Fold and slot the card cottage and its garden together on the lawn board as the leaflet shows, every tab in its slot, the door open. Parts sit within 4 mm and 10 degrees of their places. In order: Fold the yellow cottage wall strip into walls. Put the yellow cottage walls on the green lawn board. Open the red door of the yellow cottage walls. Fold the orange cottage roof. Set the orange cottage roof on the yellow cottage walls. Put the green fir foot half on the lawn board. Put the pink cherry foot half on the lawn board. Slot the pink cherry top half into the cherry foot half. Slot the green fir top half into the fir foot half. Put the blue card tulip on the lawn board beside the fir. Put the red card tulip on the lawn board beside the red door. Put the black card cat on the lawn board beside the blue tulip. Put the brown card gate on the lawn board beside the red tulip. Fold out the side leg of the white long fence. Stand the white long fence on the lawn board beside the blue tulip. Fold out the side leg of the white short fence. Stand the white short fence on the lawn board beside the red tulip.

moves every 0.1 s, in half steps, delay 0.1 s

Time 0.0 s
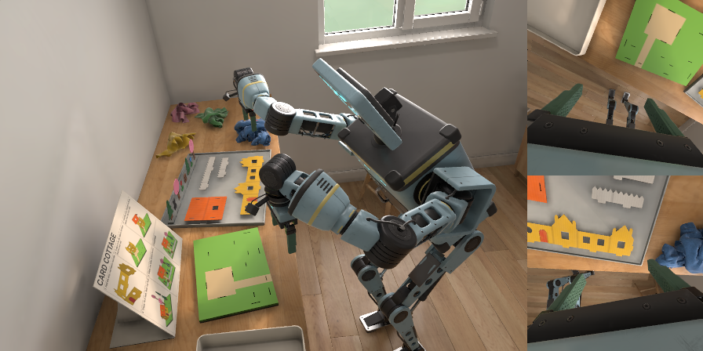C534 R467703646500600500469500595110e500664577 L496692453500600501468499595110e557671420

hold
R500494500 L500494500
R500480500e496500502 L500480500e502482501
R502464501499500502500e495492504 L502462501499500502500e505464503
R502452501e499478506 L502450501e506452506
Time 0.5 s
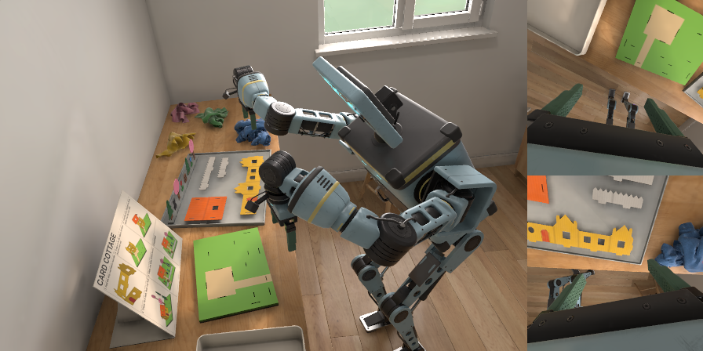C534 R467700646500600500469500595110e500664578 L496689453500600500468500595110e557669421

R502446501e502472508 L502444501e504450509
R500450500e502470508 L500448500e504452509
R500454500e504466505 L500454500e503456507
R498456499e504466505 L500458500e503458507
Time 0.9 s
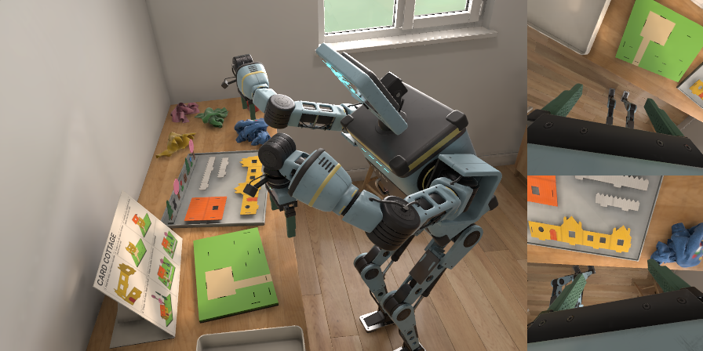C534 R468688646499600499469500595110e500658579 L496677453499600500468500595110e558658423

R498460499e505466503 L500460500e505458508
R500474500e505474503 L498474499e505464503
R498492499501500498500e502490501 L497492498501500498500e503480502
Re499502502 L497502498
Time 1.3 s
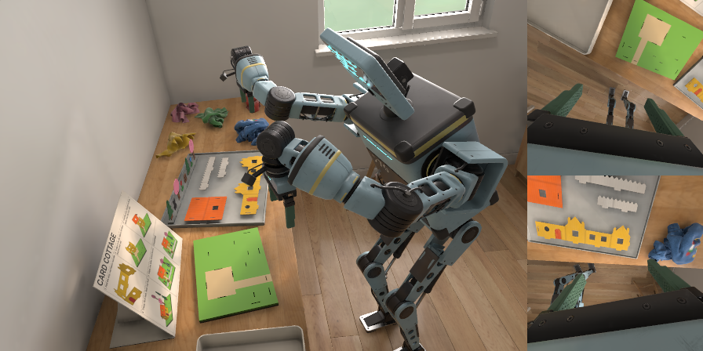C534 R468681646499600500469500595110e501651580 L496670453499600500468500595110e559649424

L498506499
hold
hold
L502498501
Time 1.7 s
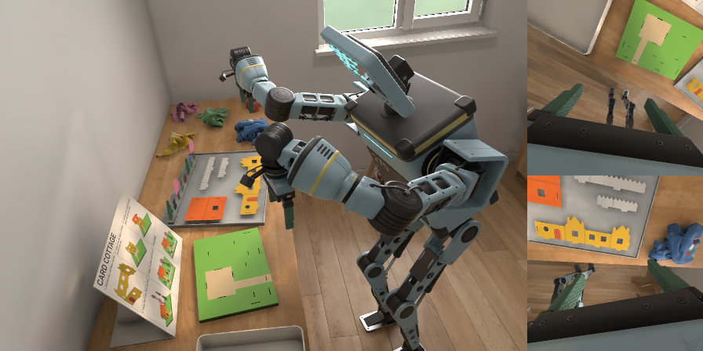C534 R467682646500600500469500595110e501652580 L495671453500600501468500595110e559649424

hold
R501498503
R503498507502500501500
R504496509
R504496512503502502500
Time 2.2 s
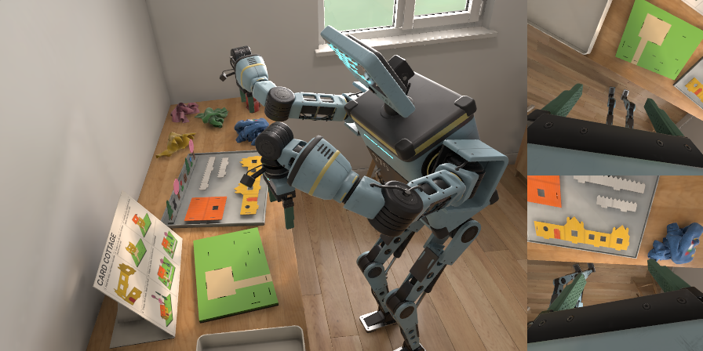C534 R468681646500600500469499595110e501651580 L496671453500600501468500595110e559649424

R507494516505502503500e497510505
R508492517506502501500e496514507
R509490520506502501500e495514511
R511488523508502503500e495512511
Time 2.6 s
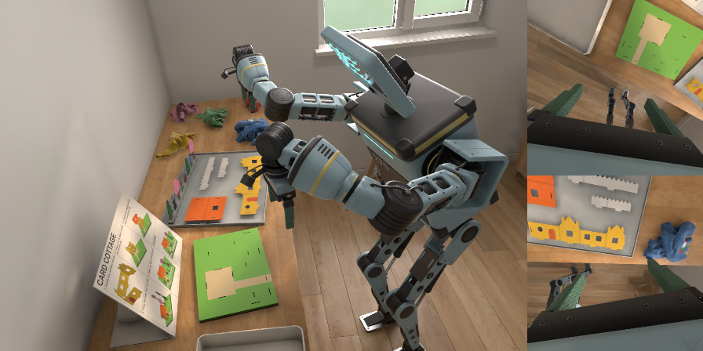C534 R469680649498600504470496595110e500653582 L496671453500600501468500595110e559649424

R512486526511502505500e496516507
R514486527512502503500e496518507
R514478530512502503500e496512514
R516478531514502504500e495516516
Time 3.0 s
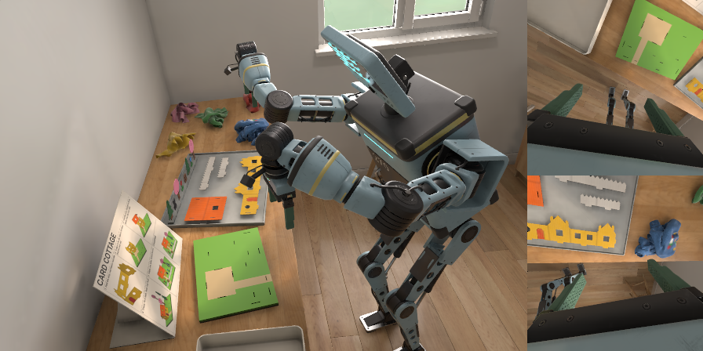C534 R472677655496599512472488595110e499656584 L496671453500600501468500595110e559649424

R516476531516502505500e495524511
R516474531517500506500e495522516
R519470530518500504500e496524514
R520464529521500504500e496522518
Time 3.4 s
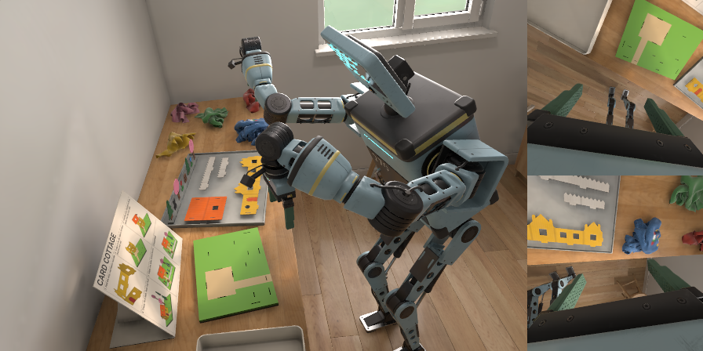C534 R475672662493597523473476593110e498661587 L496671453500600501468500595110e559649424

R519464526524498503500e496528518
R517458522527496502500e497528517
R516454519527496502500e497528520
R516452517529494502500e498530522
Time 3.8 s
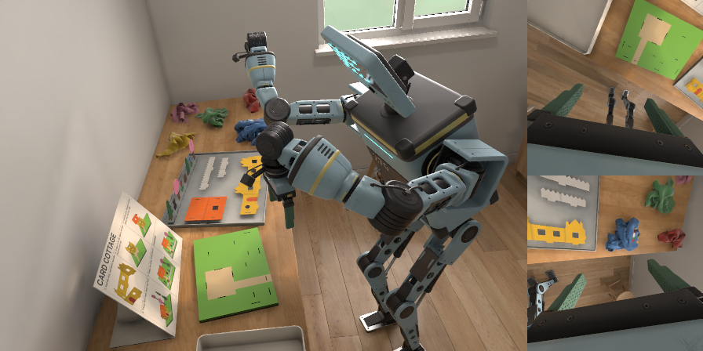C534 R480662668490590542473456586110e497668592 L496671453500600501468500595110e559649424

R514448511532492501500e499530521
R511446505533492499500e501532522
R508444498535490496500e501534524
R504444490538488495500e502538523
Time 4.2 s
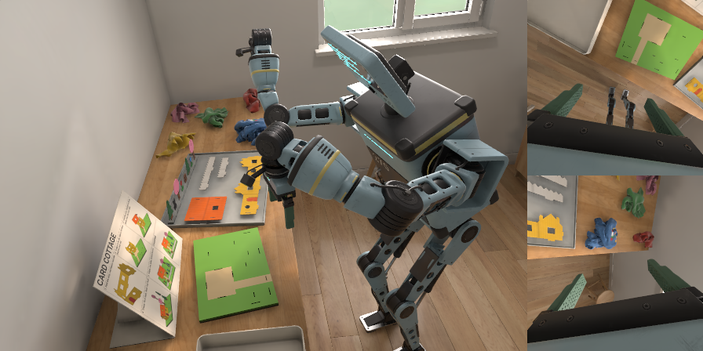C534 R483650670486577562468437571110e497675597 L496670453500600501468500595110e559648424

R500444481539486494500e503538525
R496444472541484490500e505536526
R493448463542482489500e506538525
R486452454543480487500e508538526
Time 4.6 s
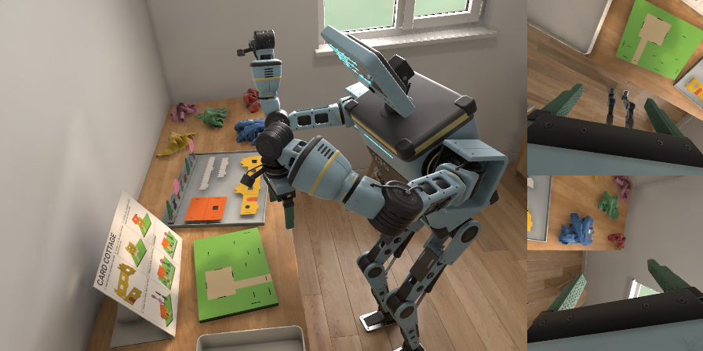C534 R483639666483559579458423548110e498681601 L496671453500600501468500595110e559649424

R481458443546478484500e510536530
R477466434548478480500e513540529
R473476427549478474500e514540530
R471486421551480471500e515538533
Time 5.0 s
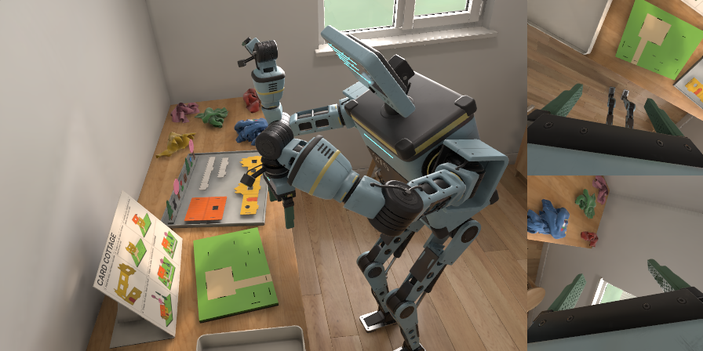C534 R479630653474531591443419512110e500689607 L496670453500600501468500595110e559649424

R471496418552482469500e517538537
R472506419553488464500e520534540
R478516425556496462500e522530544
R483524433559502461500e526530549
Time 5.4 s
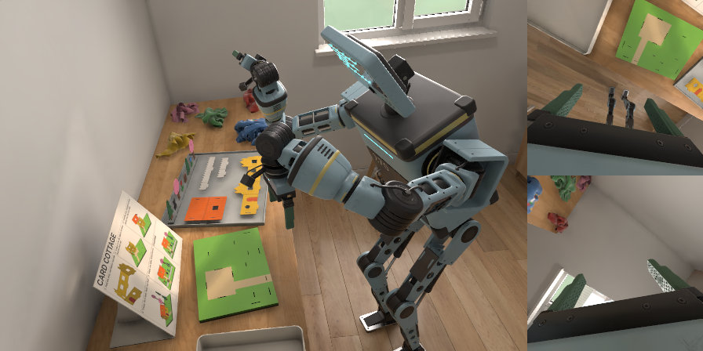C534 R472629633466497594424443470110e505699617 L496670453500600501468499595110e559649424

R487530440562512461500e528524553
R495530447565522463500e530516558
R503532450569532468500e531512559
R513530449574538475500e531506559
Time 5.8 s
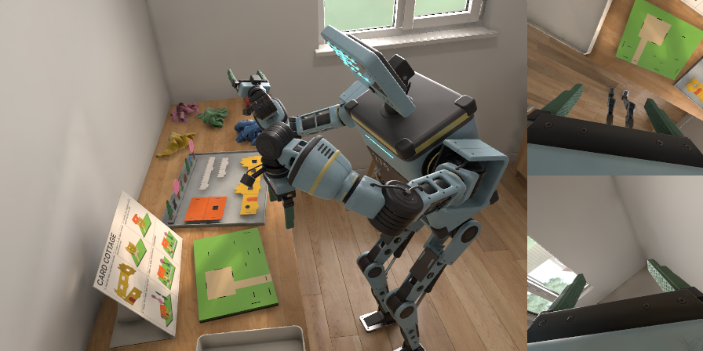C534 R470634621469467589410480461110e510703626 L496671453500600501468499595110e559649424

R523524444575542485500e531498557
R535516437571542499500e524494545
R546506430565536512500e516490531
R552502424559528522500e508490521
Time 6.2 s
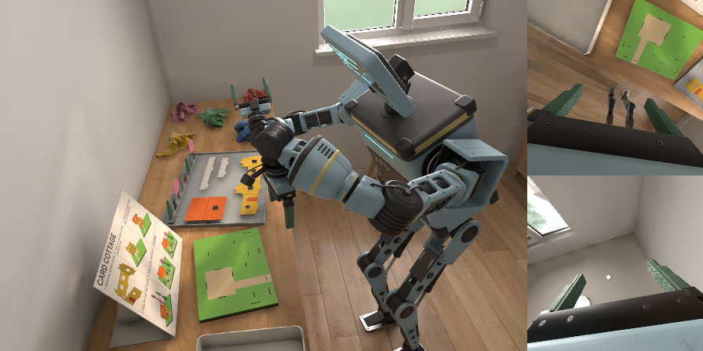C534 R474640609488425565401506488110e516703638 L496670453500600501468500595110e559648424

R558498421553524533500e502486513
R563500417548520537500e496486502
R564504415546518540500e494486499
R565512413544516544500e490486496
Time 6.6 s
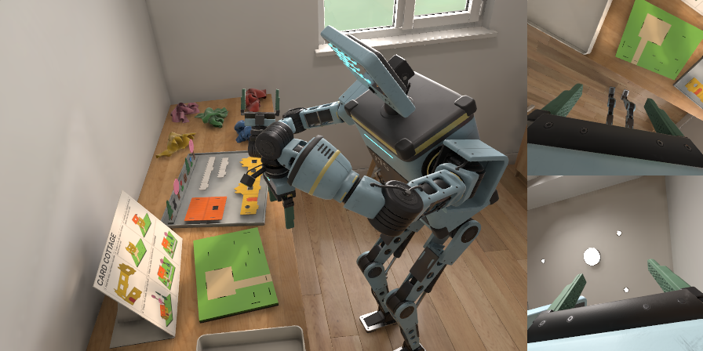C534 R487641592515406530401486506110e517700641 L496670453500600501468500595110e559648424

R564522415543514545500e490486494
R563532414540514546500e488484493
R559542416540514546500
R552552419539514548500
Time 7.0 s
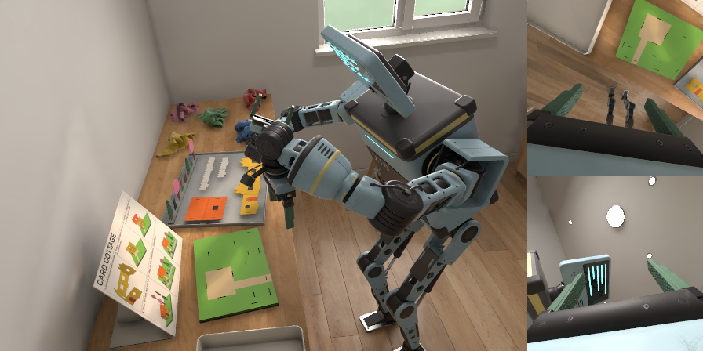C534 R500646573546411497412454508110e515698640 L496671453500600500468500595110e559648424

R545564424539514548500
R537574429539514548500
R529582434536514548500
R520588442533516549500e488478493
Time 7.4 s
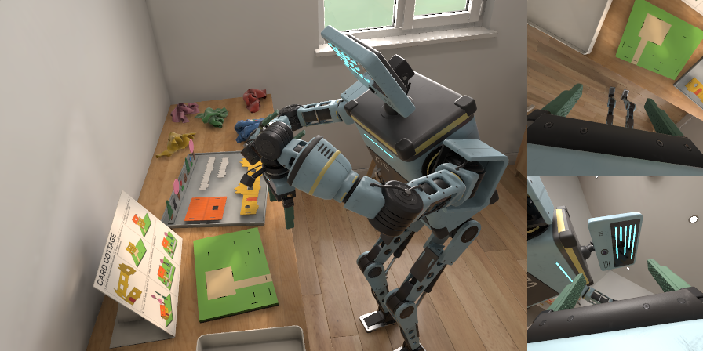C534 R511663554573441465436423496110e512694638 L496671453500600500468500595110e559649424

R512592451530516549500e489474495
R505594461529514551500
R500592469526512554500
R492590479519510557500
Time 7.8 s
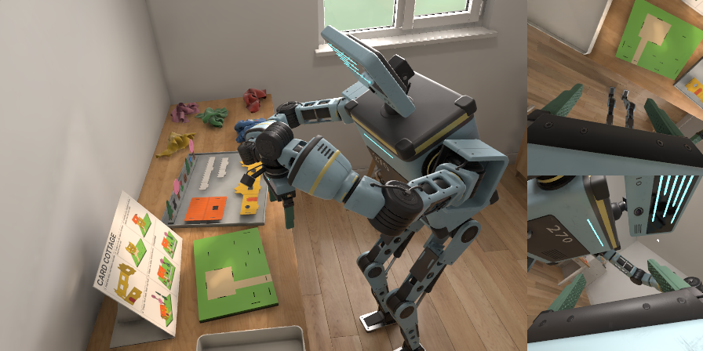C534 R513681545583476449463408484110e511691637 L496671453500600500468500595110e559649424

R487586490513504560500e492474497
R486578500506498563500e493470500
R482568510498492567500e494470501
R481558519493484571500e497468505
